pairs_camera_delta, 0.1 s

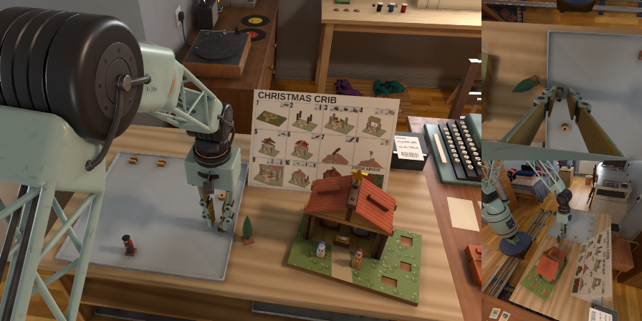R -62 163 1076, 2 74 67, -97 -15 20, 30. Base. Camera 888, -2 -74 -67

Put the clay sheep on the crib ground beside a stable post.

position x=-5 y=+0 z=+1 rotation rx=+0.0 ry=-0.1 rz=+0.1 grip=-1 | base forward=+0 left=+0 turn_left=+0.0
